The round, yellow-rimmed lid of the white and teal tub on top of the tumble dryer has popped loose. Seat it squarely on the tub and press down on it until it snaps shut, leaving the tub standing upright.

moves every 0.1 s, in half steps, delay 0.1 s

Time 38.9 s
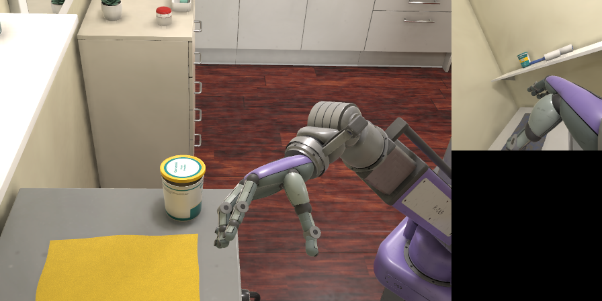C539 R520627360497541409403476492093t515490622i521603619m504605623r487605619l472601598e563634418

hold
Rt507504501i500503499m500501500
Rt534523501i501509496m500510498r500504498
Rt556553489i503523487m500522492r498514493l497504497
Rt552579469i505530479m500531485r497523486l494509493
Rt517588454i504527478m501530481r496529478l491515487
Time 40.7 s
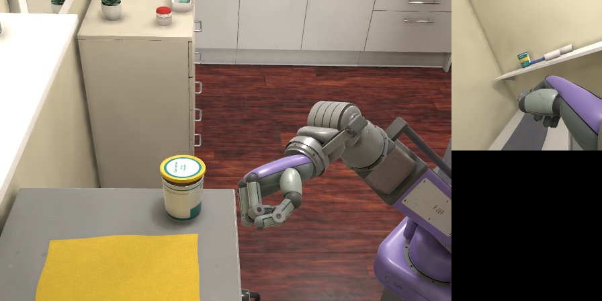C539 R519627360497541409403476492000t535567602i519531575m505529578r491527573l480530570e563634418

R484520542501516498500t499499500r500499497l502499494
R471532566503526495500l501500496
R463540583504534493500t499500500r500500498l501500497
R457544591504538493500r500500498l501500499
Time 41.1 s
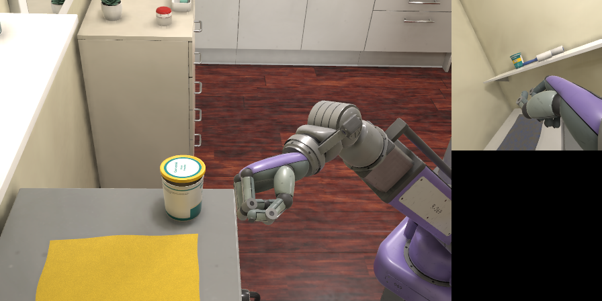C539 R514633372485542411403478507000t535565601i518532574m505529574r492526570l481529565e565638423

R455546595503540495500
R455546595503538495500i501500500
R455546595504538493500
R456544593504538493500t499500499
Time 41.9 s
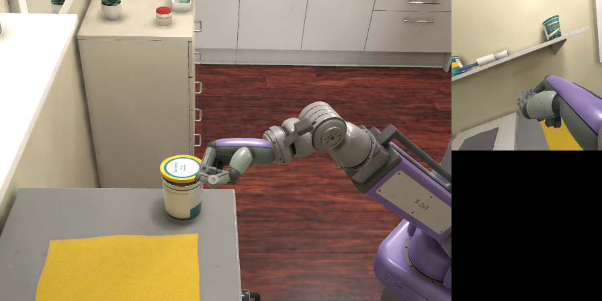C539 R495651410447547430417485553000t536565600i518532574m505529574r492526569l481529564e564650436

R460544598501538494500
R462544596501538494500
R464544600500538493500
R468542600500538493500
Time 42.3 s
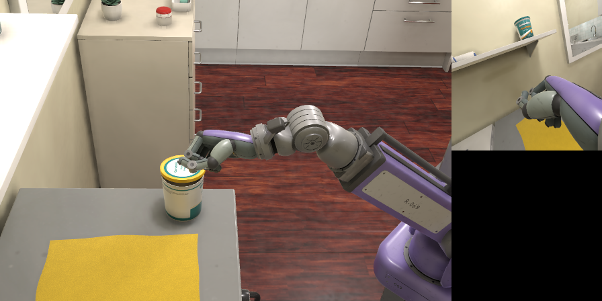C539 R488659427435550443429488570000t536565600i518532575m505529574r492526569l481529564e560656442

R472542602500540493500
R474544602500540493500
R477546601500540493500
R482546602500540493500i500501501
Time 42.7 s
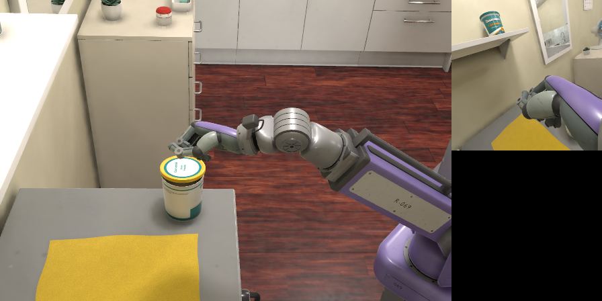C539 R482667448425553460449492586000t536565600i518532575m505529574r492526569l481529564e556661448

R484546601499540494500
R486544602499540494500
R486546602497540493500
R486546602497542493500
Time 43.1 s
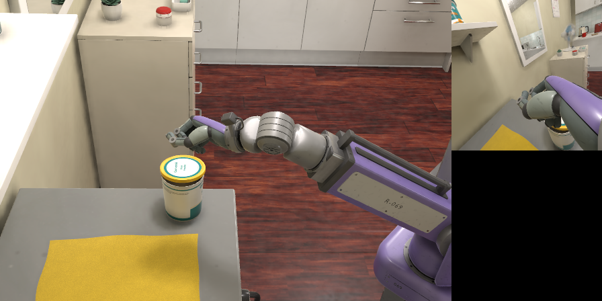C539 R479677469419555480473495596000t535565600i518532575m505529574r492526569l481529564e550666454

R484548601497542493500
R484548598497542493500
R484548598496542495500
R486542588496538495500
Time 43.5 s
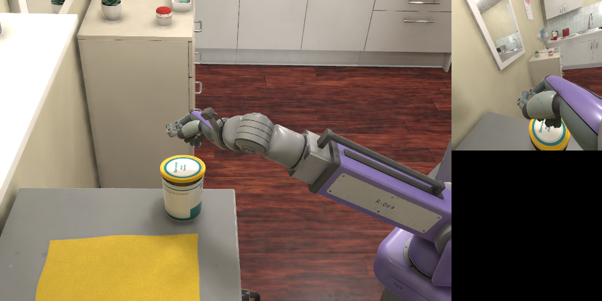C539 R476686489419559501499498600000t535565601i518532575m505529574r492526569l481529564e540671461

R488534573496532495500
R493522545498522496500i501500500
R496510521
hold
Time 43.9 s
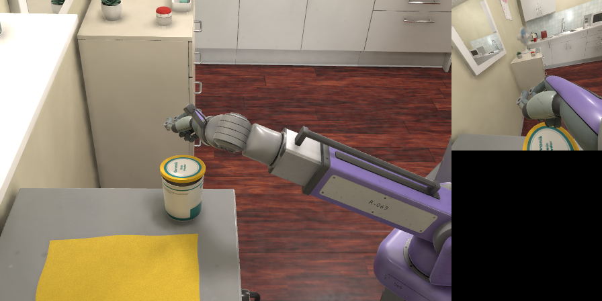C539 R474693502422561514518500598000t535565601i518532575m505529574r492526569l481529564e533674465

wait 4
R501498498
hold
hold
R501502503
R492514524
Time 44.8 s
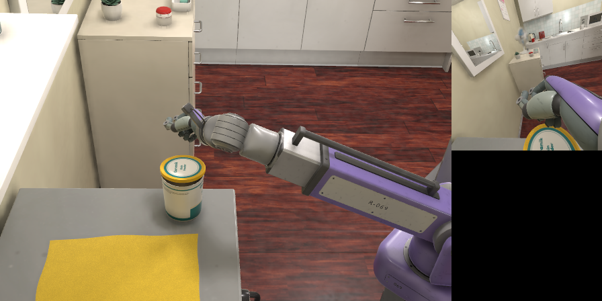C539 R473693503422561515519500598000t535565600i518532575m505529574r492526569l481529564e533674465

R483530546
R476548565
R474558569
R480562556
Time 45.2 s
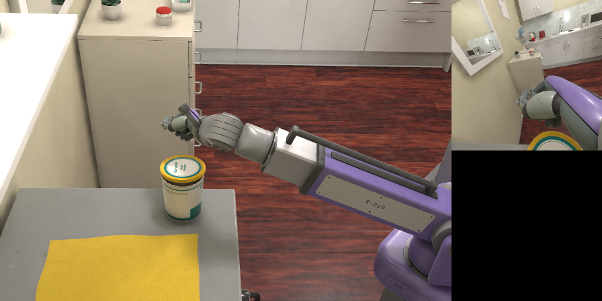C539 R469701514422561515519500598000t535565600i518532575m505529574r492526569l481529564e529681474

R489560533
R497548505
R502532489
R504514479
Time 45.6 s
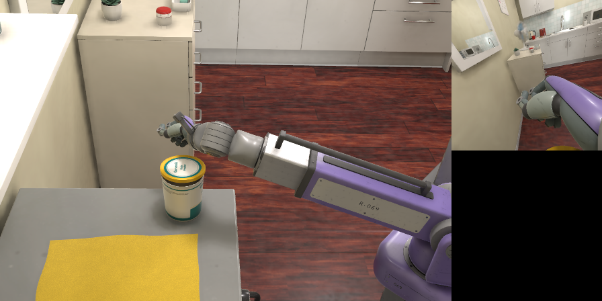C539 R467711517422561515519500598000t535565600i518532575m505529574r492526569l481529564e528689477

R503504476
R502500473
R501498475
R503498480
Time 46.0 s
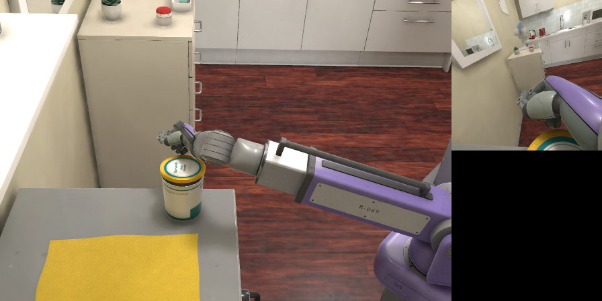C539 R468712512422561515519500598000t535565600i518532575m505529574r492526569l481529564e528690473

R502498485
R501496494
R501488503
R500466507
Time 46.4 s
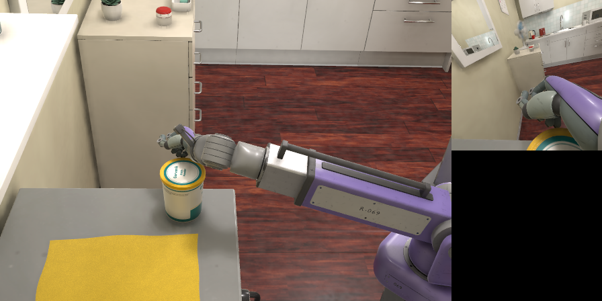C539 R468712511422561515519500598000t535565600i518532575m505529574r492526569l481529564e528689472

R500444500
R499438471
R496446441
R495472417
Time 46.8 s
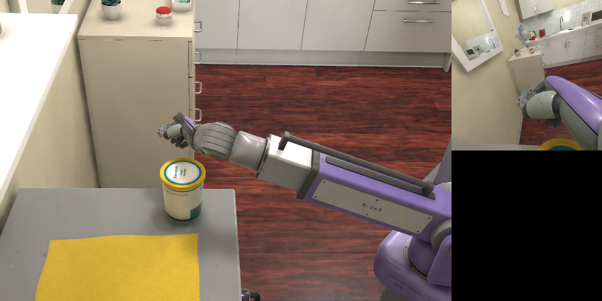C539 R468701506422561515519500598000t535565600i518532575m505529574r492526569l481529564e528680468

R496498408
R497516418
R497522437
R497516463
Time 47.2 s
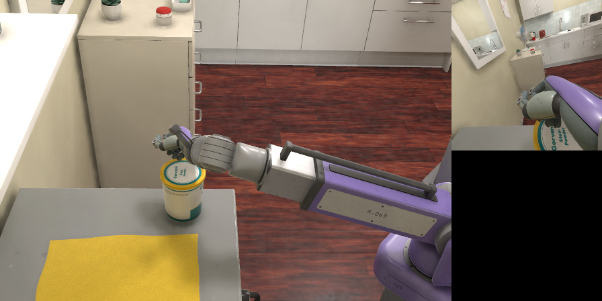C539 R467702490422561515519500598000t535565600i518532575m505529574r492526569l481529564e527681455

R500506486
hold
hold
hold
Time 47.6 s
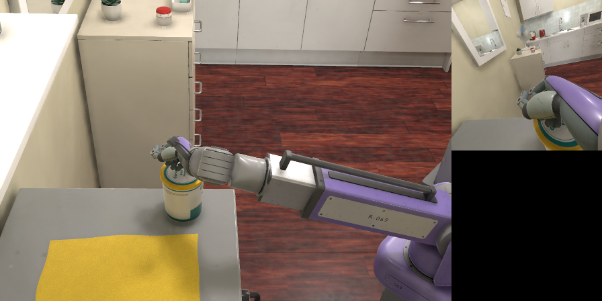C539 R467703488422561515519500598000t535565600i518532575m505529574r492526569l481529564e527682453

hold
R502498501
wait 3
R500506500t500499499
R500518500
R500526500
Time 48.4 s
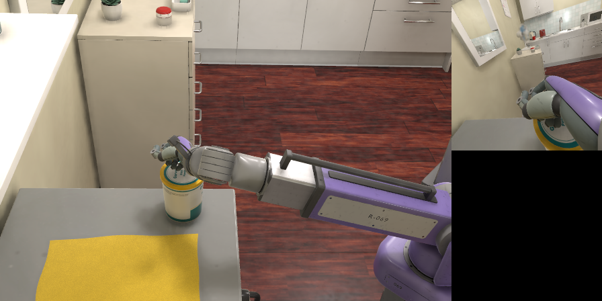C539 R467705488422561515519500598000t536565600i518532575m505529574r492526569l481529564e527683453

R502528501t499500499
R502528501t499501499
R500530500499500502500
Rt499500501l499501502
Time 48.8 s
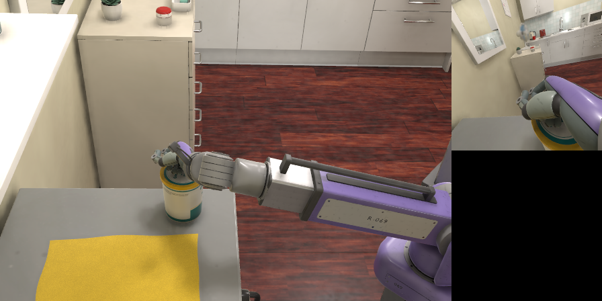C539 R468708489423562515518499598000t535565599i519532575m505529574r492526570l485528560e527686453

R496522500l497500504
Rl495500505
R494518499t499501500
R494518499l493501507
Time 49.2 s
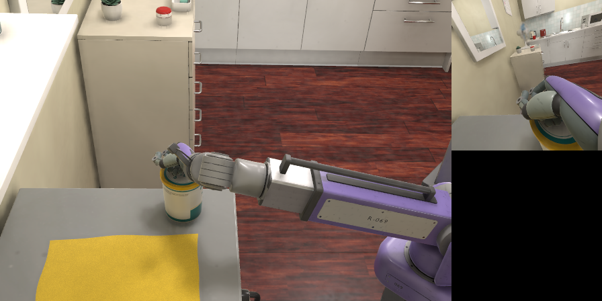C539 R468708489424564514518499598000t535565599i519532575m505529574r492526570l486528560e527686454

Rl493500506
Rl492501507
R494512501l492501507
R494484501
R496448502l493502507
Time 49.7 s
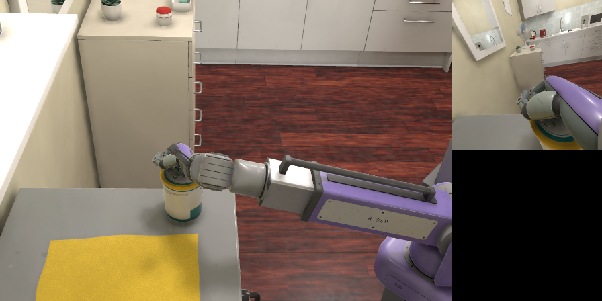C539 R468708488424564515518499598000t535565599i519532575m505529574r492526571l482528563e527685453

R507410500l496502505
R524388496l502500499
R540384492l504500498
R550390491l504499496
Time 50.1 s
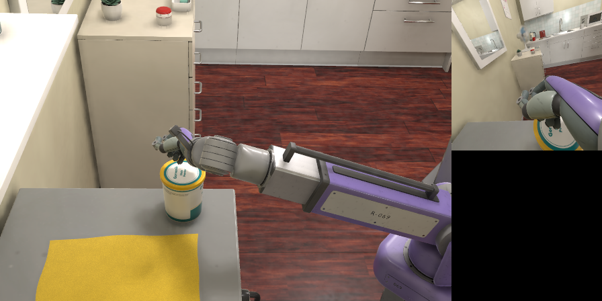C539 R470691488422561515519500598000t535565599i519532575m505529574r492526569l478529567e530669453

R549408490
R540426492
R525458494l501500499
hold
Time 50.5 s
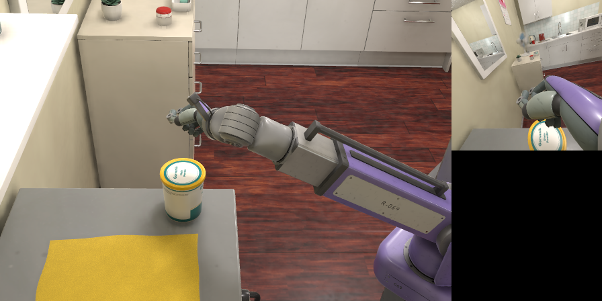C539 R479673486422561515518500598000t535565599i519532575m505529574r492526568l481529565e537657452

hold
Rl501500500
hold
hold
R500498500t499500501
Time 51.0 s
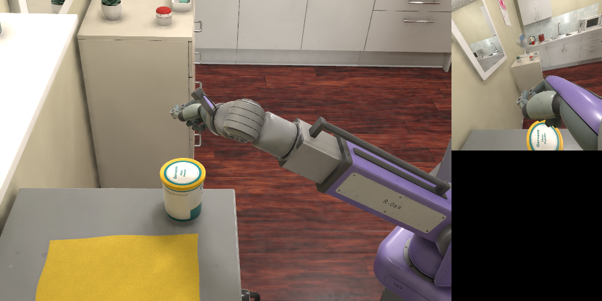C539 R479673486422560515519500598000t535565600i519532575m505529574r492526568l481528564e537658452

Rt499494506i501501513m500501505r500500501
Rt499474517i502516536m500510524r499500514l500501505
Rt488447523i503550547m499534544r497524544l498510526
Rt483437516i502567533m499560542r494557552l492537540
Rt487448506i500554511m499558526r497577534l490564530
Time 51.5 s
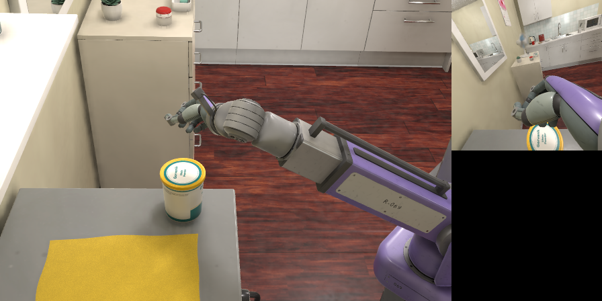C539 R479673486422560515519500598052t524510624i521585623m504571621r488560619l475547598e537657452

Rt488470498i500528497m499544507r499553512l491559511
Rt493487498i500511497m500524499r501526498l499539495
Rm500512499r500511497l501515495
hold
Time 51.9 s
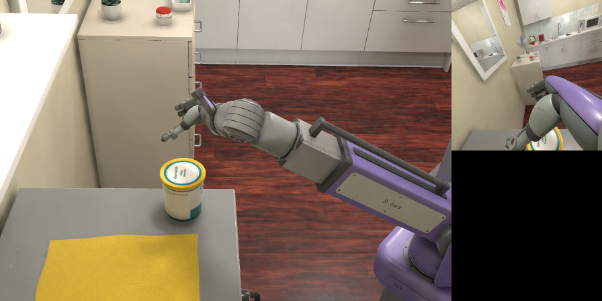C539 R479673486422560515519500598093t515490622i521602619m504603623r488601621l471598600e537657452

Rl501502499
Rl500503499
hold
hold
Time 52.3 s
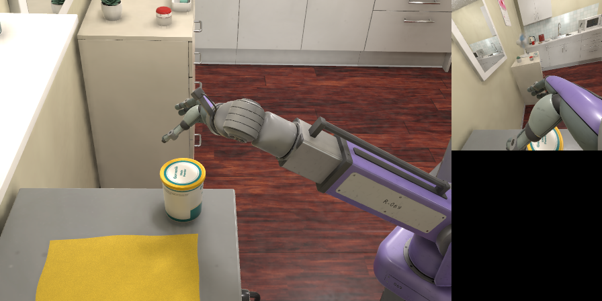C539 R479673486422560515519500598093t515490622i521603619m504605623r487606619l472601599e537657452

hold
hold
hold
hold
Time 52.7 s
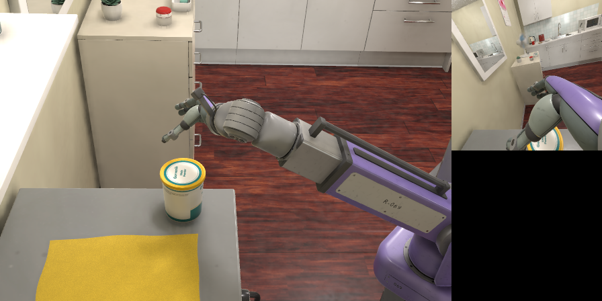C539 R479673486422560515519500598093t515490622i521603619m504605623r487606619l472602598e537657452

done
